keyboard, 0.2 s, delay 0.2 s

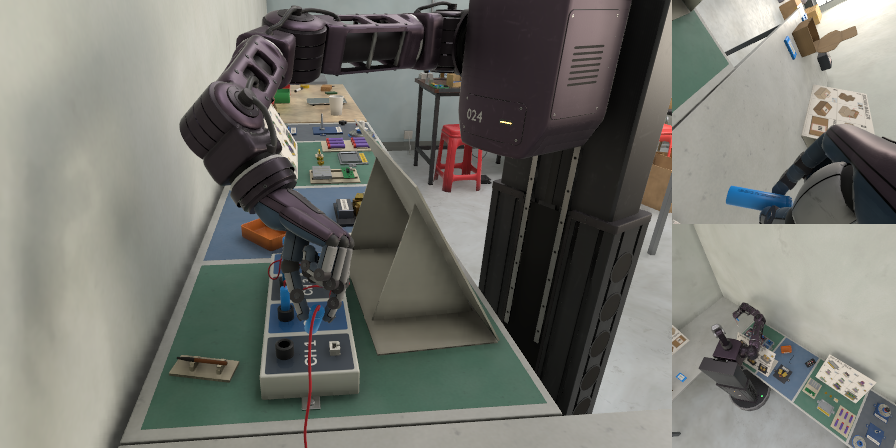R -19 261 376, -4 90 -44, 100 -1 -10, 4, tips 13 27 105, 13 50 106, 5 38 53, -9 36 48, -18 35 43. Base. Camera 460, 0 41 91, 100 0 0

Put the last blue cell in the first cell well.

> a14 f18 w34 k10 e1 l3 x4 index 1 0 -1
